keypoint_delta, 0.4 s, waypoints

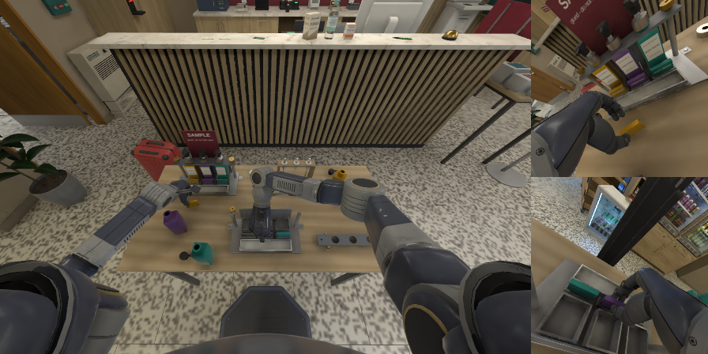R 1 678 250, 2 100 -4, -10 -3 -99, 5, tips 15 35 124, 24 54 126, 6 56 126, -10 43 56, -22 42 51. L -333 658 395, 0 100 0, 21 0 -98, 32, tips 15 -23 124, 23 -70 125, 6 -70 125, -10 -40 66, -21 -39 60. Base. Head 0 52. Camera 725, 0 79 61, 100 0 0

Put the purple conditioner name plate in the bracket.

R500490501501501507500500493t500496500i500504500m500505500r500500500l500500500 L500500500501500496499500504t500500500r500500500l500500500 B500500500
